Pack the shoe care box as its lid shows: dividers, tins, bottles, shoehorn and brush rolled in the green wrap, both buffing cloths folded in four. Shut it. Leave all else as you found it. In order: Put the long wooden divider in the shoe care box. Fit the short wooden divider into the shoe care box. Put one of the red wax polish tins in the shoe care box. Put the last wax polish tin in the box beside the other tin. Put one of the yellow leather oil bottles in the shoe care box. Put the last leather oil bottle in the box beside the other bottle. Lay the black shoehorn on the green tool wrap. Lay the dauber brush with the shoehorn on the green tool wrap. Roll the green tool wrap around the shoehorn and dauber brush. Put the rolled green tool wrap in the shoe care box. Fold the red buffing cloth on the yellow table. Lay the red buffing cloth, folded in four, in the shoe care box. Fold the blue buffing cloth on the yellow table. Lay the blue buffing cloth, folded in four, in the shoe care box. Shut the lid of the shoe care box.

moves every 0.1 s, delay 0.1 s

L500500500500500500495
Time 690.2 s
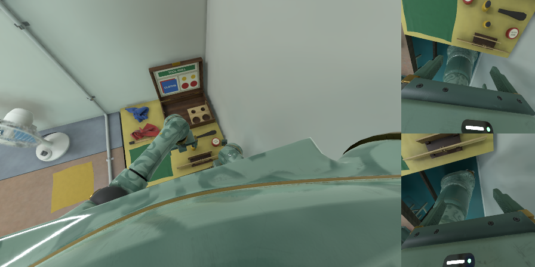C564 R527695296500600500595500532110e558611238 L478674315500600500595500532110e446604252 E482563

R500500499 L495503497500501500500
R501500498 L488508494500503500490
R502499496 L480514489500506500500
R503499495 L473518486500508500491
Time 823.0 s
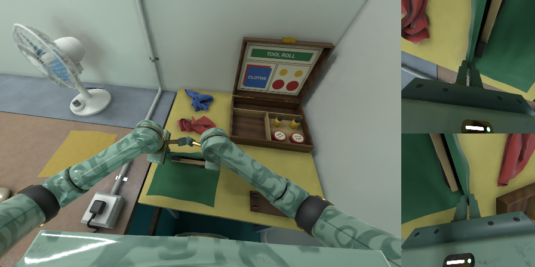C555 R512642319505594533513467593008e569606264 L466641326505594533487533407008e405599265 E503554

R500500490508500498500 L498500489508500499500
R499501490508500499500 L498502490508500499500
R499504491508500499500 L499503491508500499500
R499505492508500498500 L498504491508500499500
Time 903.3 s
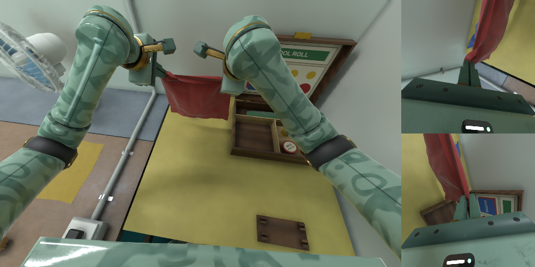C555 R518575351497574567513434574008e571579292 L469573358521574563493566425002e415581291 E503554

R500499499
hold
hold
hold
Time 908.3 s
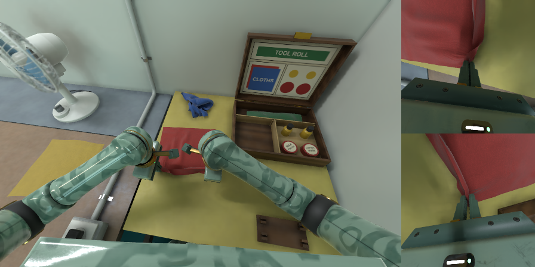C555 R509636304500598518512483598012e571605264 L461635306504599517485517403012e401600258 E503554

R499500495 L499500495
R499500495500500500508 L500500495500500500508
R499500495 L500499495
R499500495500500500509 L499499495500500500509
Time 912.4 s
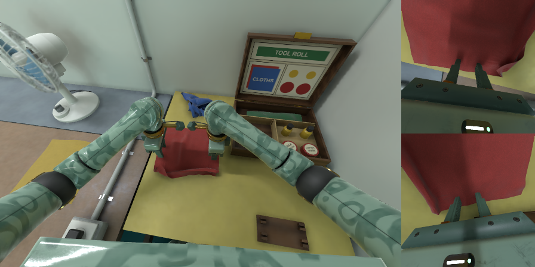C555 R512637322500600500506500600034e569595279 L462636325499600500495500400035e412597274 E503554

hold
R500501500 L500500500
R500502500 L500502500
R500503499 L500503500
R500503499 L500502499
L500503499
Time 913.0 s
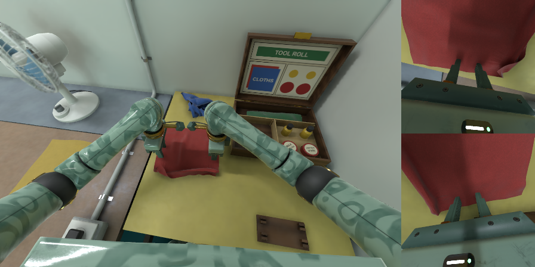C555 R512638322500600500506500600034e569595279 L462637325499600500495500400034e412597274 E503554

R500503499500500500491 L500503500499500499490
L500502500499500500490
R500502500500500500503 L500502500499500500494
L500502499500500500504
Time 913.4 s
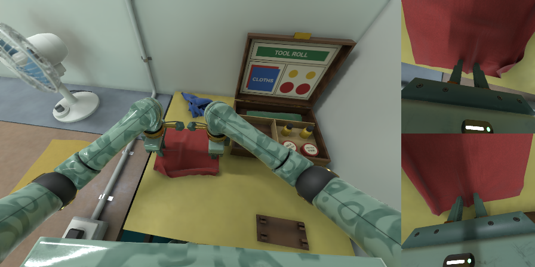C555 R512638322500600500505500600025e569595279 L462637325500600500495500400025e412597274 E503554

R500502500500500500494 L500503499500500500497
hold
L500502499
L500502499499500500491
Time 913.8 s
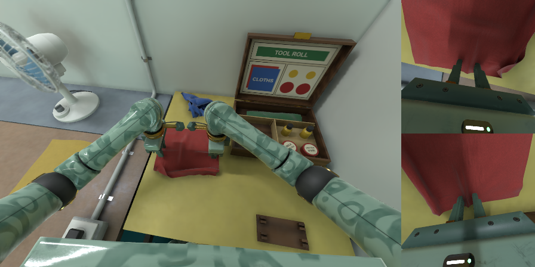C555 R512638322500600500505500600021e569595279 L462637325499600501495501400029e412597274 E503554

R500503499
hold
R500502500500500500494 L500502499499500500496
hold
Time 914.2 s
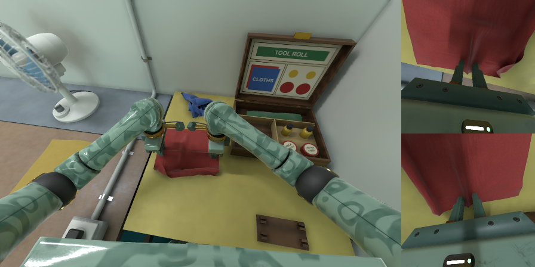C555 R512638322500600500505500600021e569595279 L462637325499600500494500400020e412597274 E503554

L500503499
hold
R500502499500500500495 L500502499500500500494
R500503499
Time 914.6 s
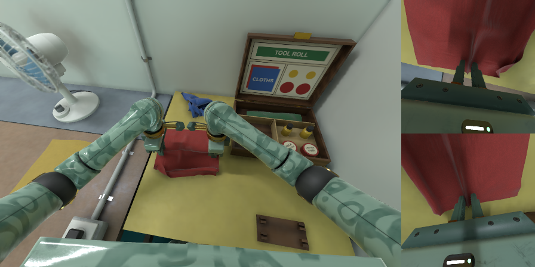C555 R512638322500600500505500600015e569595279 L462637325499600500494500400016e412597274 E503554

R500503499500500500497 L500503499499500500497
hold
R500502500500500500495 L500502499499500500495
hold
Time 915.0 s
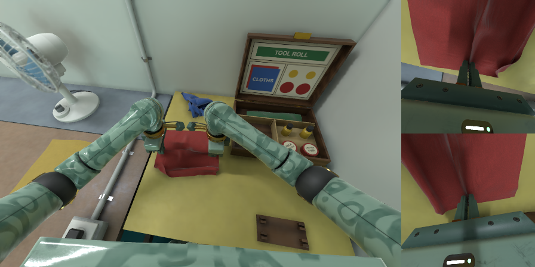C555 R512638322500600500505500600005e569595279 L462637325499600500494500400005e412597274 E503554

hold
hold
R501503500 L500503500
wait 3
R500497500501500500500 L500497500501500499500
R500492500503501499500 L500492501503500499500
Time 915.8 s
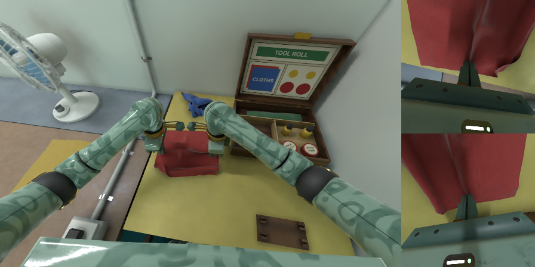C555 R512638322500600500505500600002e569595279 L462637325499600500494500400002e412597274 E503554

R500485500505501499500 L500485501505500499500
R501480500505501499500 L500480501506501499500
R501479500505501499500 L501478501506501499500
R500479501506501499500 L501479502505501499500
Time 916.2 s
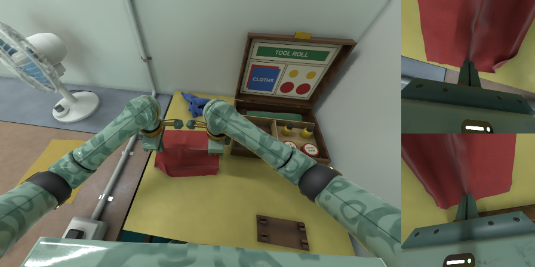C555 R512632322501600506506494600002e571594280 L462631326501600506494507400002e410595274 E503554

R500479501506501499500 L500479502505501499500
R500479500505501499500 L500479502506501499500e496495503
R500479501505500499500 L500480502506500499500e497496503
R500479502506500499500 L501480504506500499500e497495504
